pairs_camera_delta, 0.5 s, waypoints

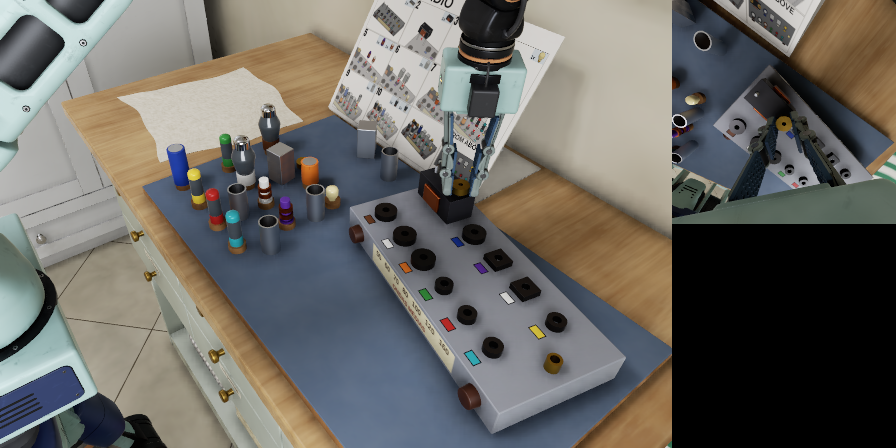R 179 -64 778, 0 75 66, 100 5 -7, 24. Base. Camera 600, 0 -75 -66

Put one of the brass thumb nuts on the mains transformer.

position x=+0 y=+3 z=+3 rotation rx=+0.1 ry=+47.4 rz=+41.5 grip=-23 | base forward=+0 left=+0 turn_left=+0.0
